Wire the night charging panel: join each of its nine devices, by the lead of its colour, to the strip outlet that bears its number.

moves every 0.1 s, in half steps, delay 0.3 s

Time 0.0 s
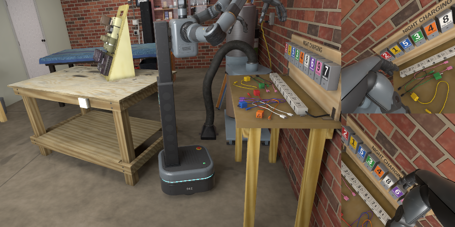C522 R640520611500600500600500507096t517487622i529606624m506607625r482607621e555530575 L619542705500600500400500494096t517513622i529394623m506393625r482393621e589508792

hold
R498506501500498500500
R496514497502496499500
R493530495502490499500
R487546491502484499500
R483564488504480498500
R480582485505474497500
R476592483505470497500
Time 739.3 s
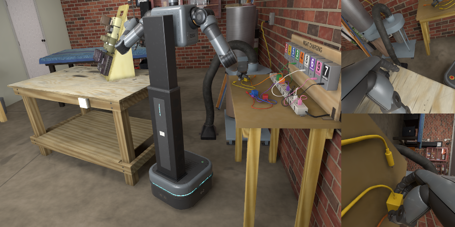C522 R645634726568565534456499590036t517520623i526573625m506573625r487540567e582571617 L436570792489598483412482456070t517513622i529396624m506456575r487460567e410552711

Rt500499500i499494500m500499500
Rt500506499i500497499m500497499r500500499
Rt501515497i500494498m500494498r500500497
Rt502522494i499492497m500491496
Rt502520495r500500497
Rt502520495i499489497m500490496r500500497
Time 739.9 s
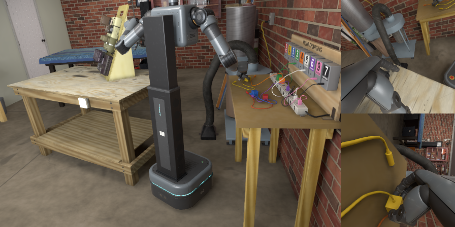C522 R645634726568565534456499590030t517521624i525566625m506568625r487540567e582571617 L436570792489598483412482456070t517513622i529396624m506456575r487460567e410552711

Rt502519495r500500497
Rm500490497r500500497
hold
Rr500500497
hold
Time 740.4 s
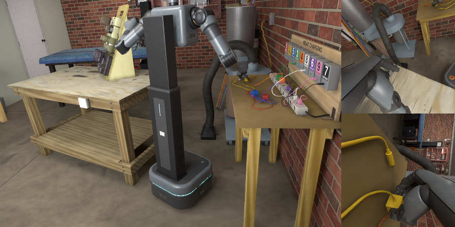C522 R645635726568565534456500590026t517524623i525567625m506568624r487540562e582571617 L436570792489598483412482456070t517513622i529396624m506456575r487460567e410552711

hold
R500498500t503528491i499485495m500486494r500501498
R500494500t503531490i499483495m500485494
R500488500t503532489i499483494m500484493
R500480500501500502500m500484494r500502499e496500495
R500470500500502504500e493500495
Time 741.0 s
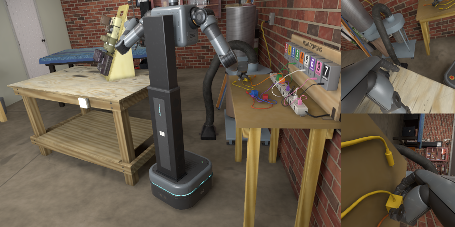C522 R645634726568565534456499590026t517524623i525566625m506567624r487541558e582571617 L436570792489598483412482456070t517513622i529396624m506456575r487460567e410552711

R500460500501506506500e494500492
R503450501502508508500e494500492
R505446502501512511500e492502497
R511448504503518516500e492506506
R520456506507524523500e491512518
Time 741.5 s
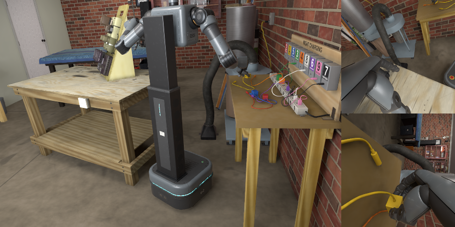C522 R645627726567567533458497591026t516524623i525566625m506567625r486543556e581570615 L436570792489598483412482456070t517513622i529396624m506456575r487460567e410552711

R530466508508530530500e491518531
R535474508509534533500e490522543
R542482509511538537500
R546488509512542539500
R546490509515546540500
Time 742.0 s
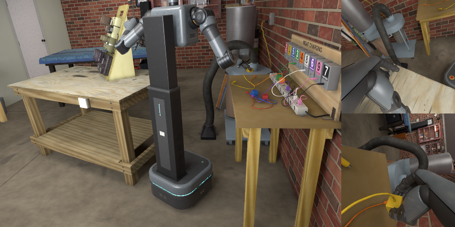C522 R651615727555580522484485597026t516524623i525566625m506567625r486543556e579574621 L436570792489598483412482456070t517513622i529396624m506456575r487460567e410552711

R546492507516546539500
R547492506517546536500
R547490506517546534500
R547490506518546533500
R546492504520546532500
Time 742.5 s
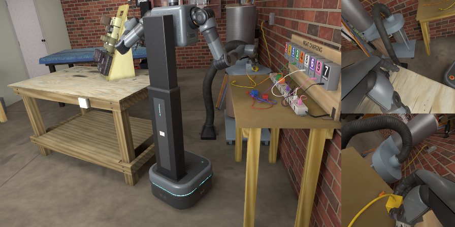C522 R661613728532593516527474593026t516524623i525566625m506567625r486543556e578578634 L436570792489598483412482456070t517513622i529396624m506456575r487460567e410552711

R545494505520548532500t505532489e508496549
R545492505519548531500e517492536
R546492502523548529500e522490523
R545494501525548528500e519490526
R545494501524548526500e518488524
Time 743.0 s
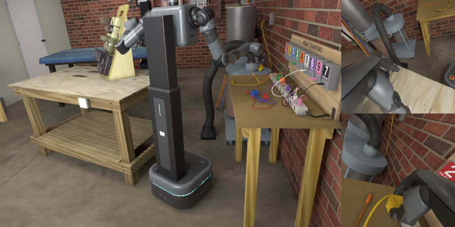C522 R673611730509596525572476566026t516524623i525566625m506567625r486543556e579578650 L436570792489598483412482456070t517513622i529396624m506456575r487460567e410552711

R542494500523548524500e515490526
R542496491524546522500e515490517
R540498483523542520500e512492512
R541498469521538516500
R537500462519532515500
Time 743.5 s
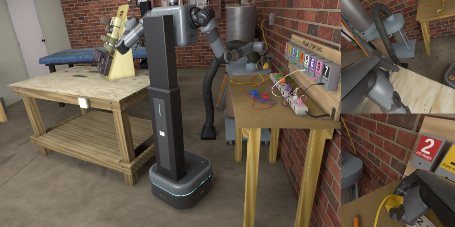C522 R685610731500590544597489523026t517524623i525566625m506567625r486543556e584575657 L436570792489598483412482456070t517513622i529396624m506456575r487460567e410552711

R535502454515528513500
R534504450513524509500
R529504455512520506500
R524502462509516505500
R516500474504510505500
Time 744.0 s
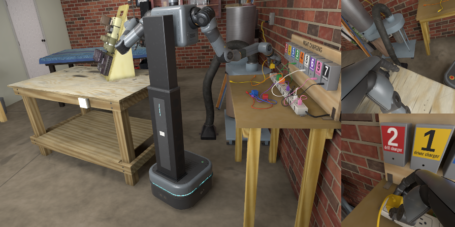C522 R696610721504580559599504489026t517524623i525566625m506567625r486543556e587574659 L436570792489598483412482456070t517513622i529396624m506456575r487460567e410552711

R508500485504506503500
R504500494
hold
hold
hold
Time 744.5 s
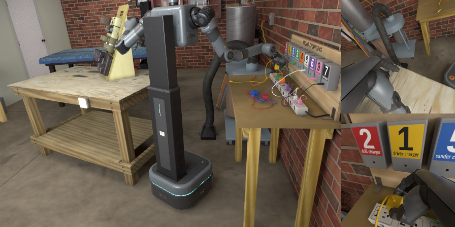C522 R700610714507577563598508480026t517524623i525566625m506567625r486543556e588573659 L436570792489598483412482456070t517513622i529396624m506456575r487460567e410552711

R500504509
R500508518
R499512530503498501500
R500516536
R500518533503498501500
R501518524
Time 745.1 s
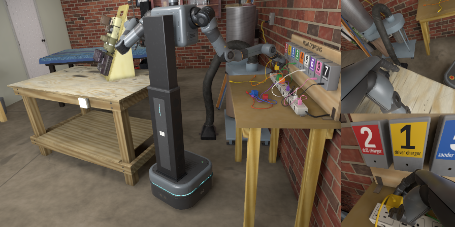C522 R700611717507577563598508480026t517524623i525566625m506567625r486543556e589573661 L436570792489598483412482456070t517513622i529396624m506456575r487460567e410552711

R499518512502500499500
R500516504
R500514500
R500510500
R499510498
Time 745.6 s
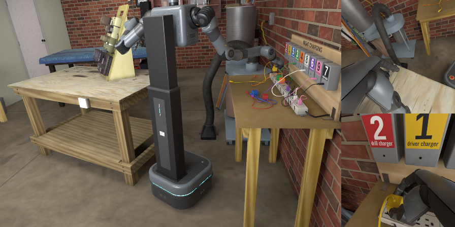C522 R700616724506576565598508482026t517524623i525566625m506567625r486543556e590571664 L436570792489598483412482456070t517513622i529396624m506456575r487460567e410552711

R499508498
hold
R500502500
hold
hold
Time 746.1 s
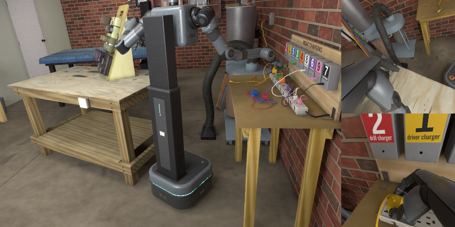C522 R700619724506576565598508482026t517524623i525566625m506567625r486543556e590571664 L436570792489598483412482456070t517513622i529396624m506456575r487460567e410552711

R500504500t504535486i499482494m500483493
R500508500t504536486
R500514500
R499518503
R499520503
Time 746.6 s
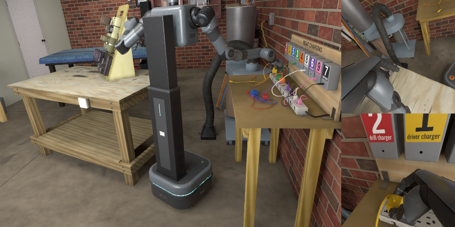C522 R700619724506576565598508482026t517524623i525566625m506567625r486543556e590571664 L436570792489598483412482456070t517513622i529396624m506456575r487460567e410552711

R499524503
R499526503
R499530503
R499534503
R499534503
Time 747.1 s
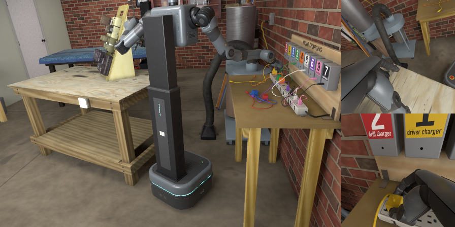C522 R700621724507575565598507482025t518525623i525566625m506567624r486543556e591570665 L435570792489598483412483456070t517513622i529396624m506456575r487460567e410552711

hold
hold
hold
R499520503
R499516503
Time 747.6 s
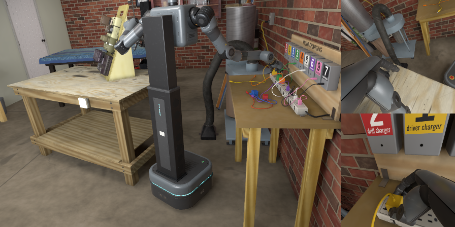C522 R700623724507575566598507482025t518525623i525566625m506567624r486543556e591570665 L435570792489598483412483456070t517513622i529396624m506456575r487460567e410552711

R501510502
R500502500
R500498500
R501496502
hold
hold
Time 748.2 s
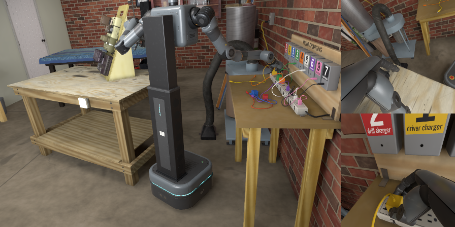C522 R700623724506576565598508482025t517525623i525566625m506567624r486543556e591570665 L436570792489598483412482456070t517513622i529396624m506456575r487460567e410552711

R500496500
Rt503527491i499485495m500487494
Rt501509498i500495499m500495499
Rt500499500i500501500m500501500
R500496500t500499500i500501500m500501500
Rt500499500i500502500m500502500
Rt500499500i500502500m500502500
Rt500496500i501506500m500505500r500499502
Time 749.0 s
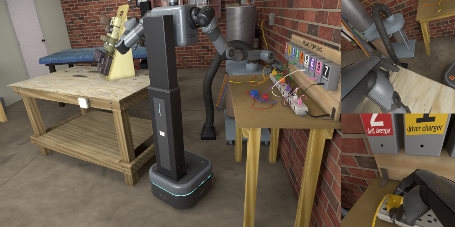C522 R700622724506576565598508482029t517522624i525567625m506568625r486543556e591570665 L436570792489598483412482456070t517513622i529396624m506456575r487460567e410552711

Rt500491500i501510500m500509500r500499505
Rt500494500i501508500r500499505
Rr500499505
Rr500499505
Rr500499505
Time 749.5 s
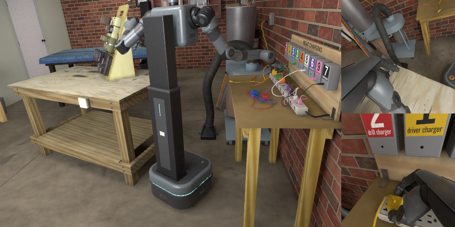C522 R700622724506576565598508482043t517516624i526576625m506576625r487542559e591570665 L436570792489598483412482456070t517513622i529396624m506456575r487460567e410552711

hold
hold
hold
Rt500501500
hold
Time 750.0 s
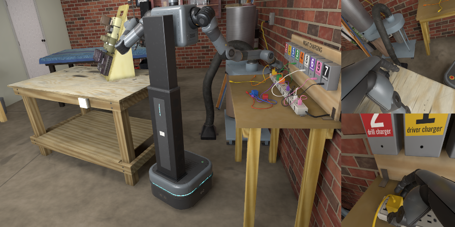C522 R700622724506576565598508482047t517515624i526578625m506579625r487541566e591570665 L436570792489598483412482456070t517513622i529396624m506456575r487460567e410552711

R499494498
R499488494
R498480487
R498474483
R499470480
R499470480
R499478485
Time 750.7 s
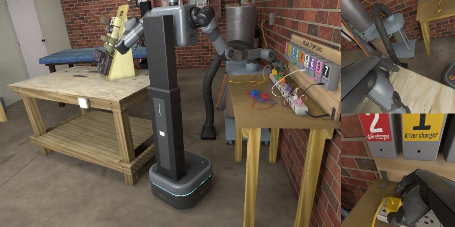C522 R700619722506576565598508482046t517515624i526578625m506579625r487541566e590571664 L436570792489598483412482456070t517513622i529396624m506456575r487460567e410552711

R498486492
R498492496
hold
hold
R499496498t500503500i500497500m500496500
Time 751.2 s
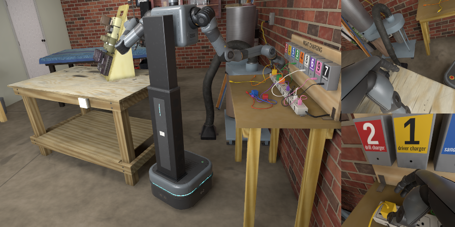C522 R700613718506576565598508482046t517515624i526578625m506579625r487541566e588573660 L436570792489598483412482456070t517513622i529396624m506456575r487460567e410552711

R496488495t500508500i499491500m500491500
R491480491t500512500i499487500m500487500
R487472486498500501500t500511500i499488500m500488500
R481460483498498501500t500509500m500494499
R471452476498498501500t500503500m500496499
R461452470496496500500t500503500e479516461
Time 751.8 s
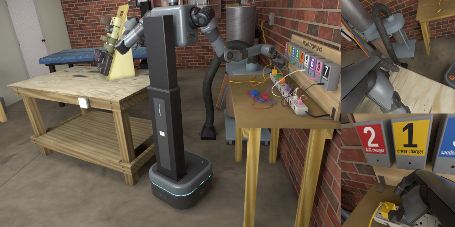C522 R699610717506576565598508482032t517522624i526570625m506571625r487541566e587574659 L436570792489598483412482456070t517513622i529396624m506456575r487460567e410552711

R452454465492494502500t501504499i500496499m500496499e478514451
R441458462487492502500t500502500i500499500m500499501e472514451
R433460459486490502500m500500501
R425466454484488503500
R421470452484486503500i500501500m500501500
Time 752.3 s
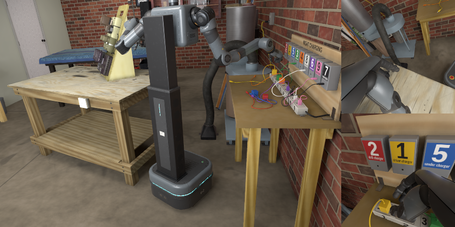C522 R690598710504578562598508484015t517531624i525563625m506562624r487541567e581577651 L436570792489598483412482456070t517513622i529396624m506456575r487460567e410552711

R425474445484486503500
R430480438481488502500
R441488429481488502500
R451494422482486504500
R459500415482486504500
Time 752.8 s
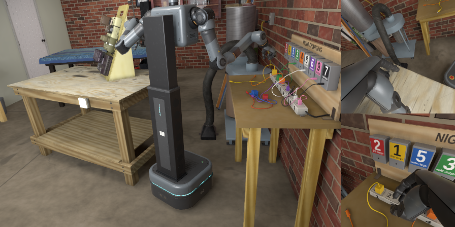C522 R670589697497587550599507493015t517531624i525562625m506563625r487541567e571581639 L436570792489598483412482456070t517513622i529396624m506456575r487460567e410552711

R465504410481486502500
R468508407481488502500
R469508404482488504500
R469506404482488504500
R470508406483488502500
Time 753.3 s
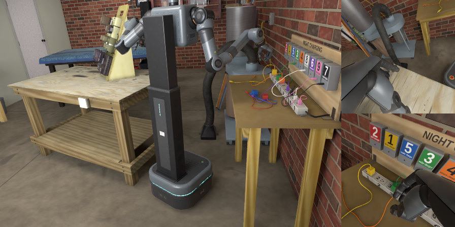C522 R656588672491594532600508504015t517531624i525563625m506563625r487541567e560579621 L436570792489598483412482456070t517513622i529396624m506456575r487460567e410552711

R472508409483488502500
R472506416483490502500
R477506429486492502500
R482506444490494503500
R488504461492494502500
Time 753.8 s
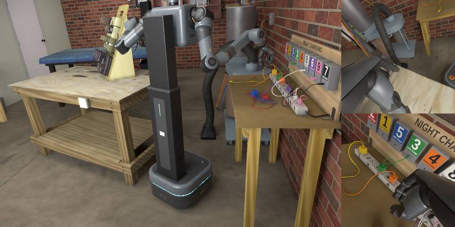C522 R647591646486598515598512513015t517531624i525563625m506563625r487541567e550573607 L436570792489598483412482456070t517513622i529396624m506456575r487460567e410552711

R493502477
R497500488
hold
hold
hold
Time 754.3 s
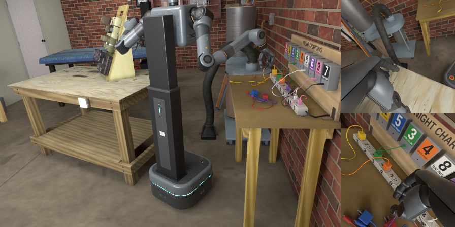C522 R644592634485599507598514517015t517531624i525563625m506563625r487541567e546570603 L436570792489598483412482456070t517513622i529396624m506456575r487460567e410552711

R501500502
hold
L503500501 B500500498
R501500502 B501500497
L504500503 B501500496
R500500504498498501500 L504500503500502500500 B500500496
R501500506 L504500503 B500500495
R501500506500498500500 L503500501 B500500494
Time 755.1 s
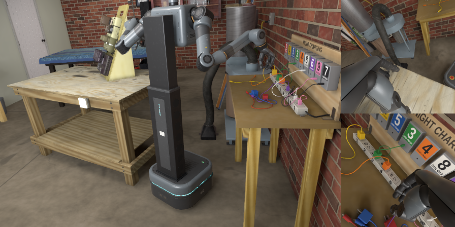C522 R643592633485599507598514517015t517531624i525563625m506563625r487541567e546570603 L437570793489598483412482456070t517513622i529396624m506456575r487460567e410552712

R502500508 L503500501 B501500493
R503500510500498500500 L504500500 B501500492
R503500512500498500500 L505500502 B501500492
R504500513500496500500 B500500492
R502500514 L501498502500502500500 B500500491
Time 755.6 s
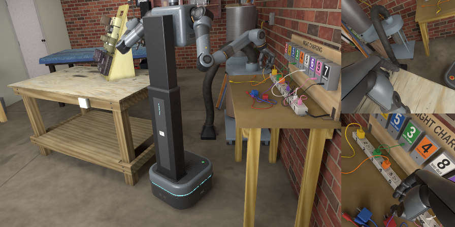C522 R643592633484599506598514516015t517531624i525563625m506563625r487541567e546570602 L440570794489598483411482458070t517513622i529396624m506456575r487460567e411552714

R501500515500496500500 L500498500 B501500490
R503500516 L503500501 B501500489
R507500519502496499500 B501500489
R506500522502496499500 L504500503 B501500488
R503500521500496500500 L503500501 B501500487
